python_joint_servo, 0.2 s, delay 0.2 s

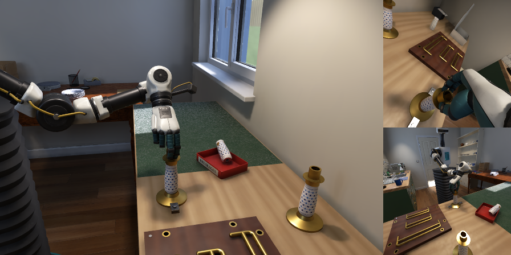R joints 44 3 60 -36 -108 92, 544 -364 164, 0 0 -100, -24 -97 0, 23, tips 15 28 124, 24 66 126, 6 66 125, -10 43 56, -22 42 51. Torso joints 413. Base. Camera 240 -1007 526, 47 80 -37, 87 -49 2
arm.servo_j([0.763, 0.051, 1.039, -0.632, -1.879, 1.608])
arm.gripper.move(0.023)
arm.move_thumb(0.015, 0.028, 0.124)
arm.move_index(0.024, 0.066, 0.126)
arm.move_middle(0.006, 0.066, 0.125)
arm.move_ring(-0.010, 0.043, 0.056)
arm.move_little(-0.022, 0.042, 0.051)
torso.move(0.413)
base.move(0.000, 0.000, 0.000)

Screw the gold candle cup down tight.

arm.servo_j([0.540, 0.106, 1.450, -0.463, -1.630, 0.943])
arm.gripper.move(0.031)
arm.move_thumb(0.014, 0.023, 0.124)
arm.move_index(0.024, 0.070, 0.125)
arm.move_middle(0.005, 0.069, 0.125)
arm.move_ring(-0.010, 0.043, 0.055)
arm.move_little(-0.021, 0.041, 0.051)
